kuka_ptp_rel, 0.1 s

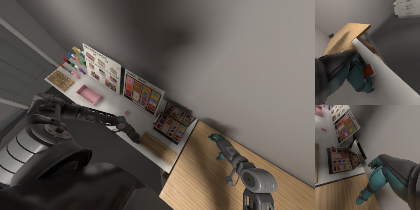R joints -16 43 -1 132 53 -68 -17, 379 -233 264, 0 1 -100, 70 71 1, 96, tips 15 -12 123, 21 106 124, 4 106 125, -13 107 122. L joints 3 63 -71 107 78 -28 -80, 150 212 12, 0 0 -100, 18 98 0, 20, tips 17 -22 106, 17 -70 107, 7 -43 67, -10 -40 60. Torso joints 718. Base. Head 35 69. Camera 206 32 896, 30 21 -93, 57 -82 0

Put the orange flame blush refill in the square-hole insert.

L: PTP_REL {A1 1.85, A2 -1.91, A3 1.15, A4 -0.15, A5 -3.29, A6 -2.28, A7 5.39}
L: GRIP(4.8)
L: SET_middle({middle_x 0.0, middle_y 0.0, middle_z -1.8})
L: SET_ring({ring_x 0.0, ring_y -1.0, ring_z -1.4})
